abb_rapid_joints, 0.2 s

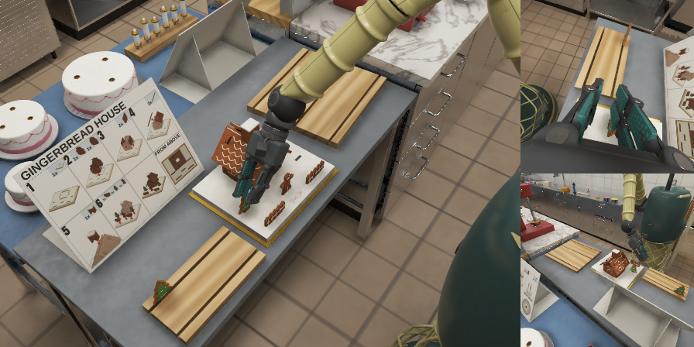R joints 141 -7 29 107 50 -34 65, 633 218 153, -10 64 -76, 99 15 -1, 24. Torso joints 602. Camera 65 692 1082, 48 -44 -76, -68 -73 -1
MoveAbsJ [141.0,-6.6,29.1,106.8,50.3,-33.6,65.0], vmax, fine, tool0;
g_MoveTo 24.1;
Set_torso [602.4];

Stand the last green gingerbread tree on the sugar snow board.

MoveAbsJ [139.7,-10.7,32.0,102.5,52.1,-32.6,67.6], vmax, fine, tool0;
